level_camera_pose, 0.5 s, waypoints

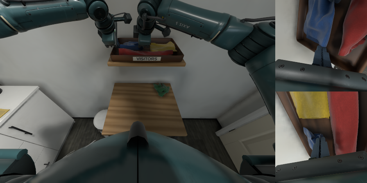R 19 193 500, -9 78 62, 0 63 -78, 2. L -106 192 499, 9 78 62, 1 62 -79, 2. Base. Head 0 48. Camera 596, 0 74 67, 100 0 0
R505548375491578562500563422002 L474548375509578562501562421002 B500500500 E500500

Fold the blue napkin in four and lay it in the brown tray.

R505549374491580559500560420003 L474549374509580559501559419003 E501500
